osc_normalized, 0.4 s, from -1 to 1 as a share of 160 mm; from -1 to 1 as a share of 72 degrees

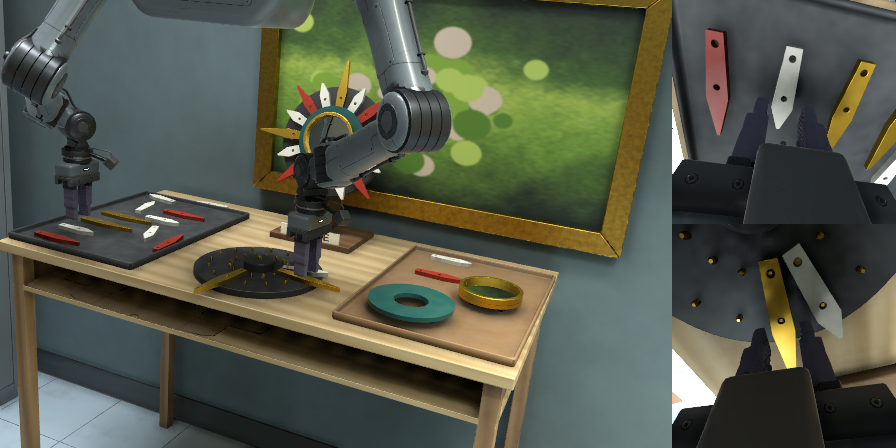R 118 -152 847, 0 0 -100, 99 -13 0, 31. L 96 444 856, 0 0 -100, 100 2 0, 31. Base. Camera -1137 -743 1358, 88 38 -28, 41 -91 9

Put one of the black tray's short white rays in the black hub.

[0.251, -0.251, 0.145, 0.001, -0.001, 0.023, 0.33, 0.000, -0.073, 0.000, 0.000, 0.000, -0.005, 0.33, 0.000, 0.000, 0.000]
